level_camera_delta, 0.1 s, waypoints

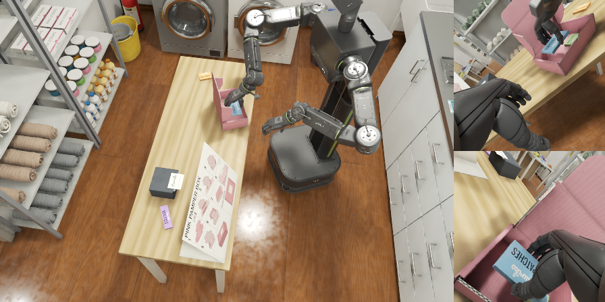R 51 1357 1083, 0 100 0, -97 0 -25, 50, tips 13 7 105, 18 70 105, 3 70 105, -11 70 102, -23 66 92. L 232 1315 912, -1 100 0, 100 1 -9, 66, tips 13 0 105, 18 -78 105, 3 -78 105, -10 -79 102, -23 -80 90. Base. Camera 1448, 1 86 52, 100 -1 0

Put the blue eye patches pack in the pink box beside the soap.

R494542499500500500485t500513499i500492499m500495499r500498500l500500500 L500500501500501499499t500499500i500500500m500500500r500500500l500500500 B500500500
